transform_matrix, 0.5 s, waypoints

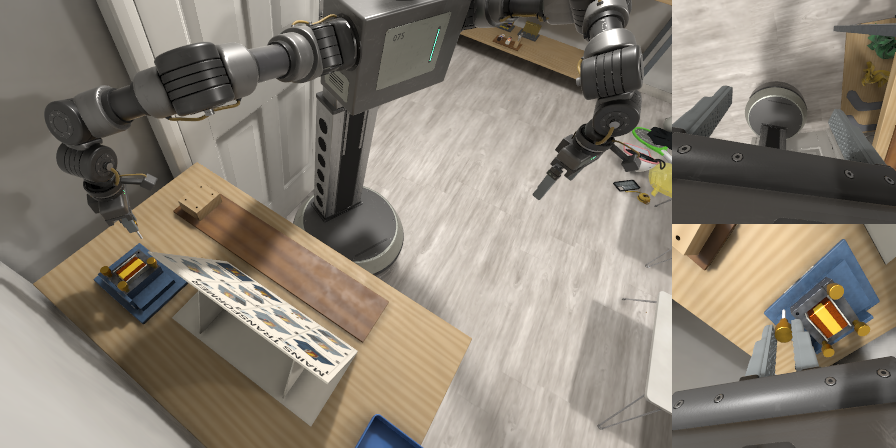R 134 -803 162, 0 0 -100, 99 -14 0, 19. L 611 70 279, 0 0 -100, 0 -100 0, 110. Base. Camera 785 -710 901, -45 36 -82, 54 84 7
right matrix: 0.145 0.989 -0.003 0.134 0.989 -0.145 0.002 -0.803 0.002 -0.003 -1.000 0.162; gripper: 0.019
left matrix: 1.000 0.000 0.000 0.611 0.000 -1.000 0.000 0.070 0.000 0.000 -1.000 0.279; gripper: 0.110
base: 0.000 0.000 0.000

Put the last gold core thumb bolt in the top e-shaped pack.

right matrix: -0.160 0.987 0.002 0.149 0.987 0.160 -0.001 -0.826 -0.001 0.002 -1.000 0.139; gripper: 0.000
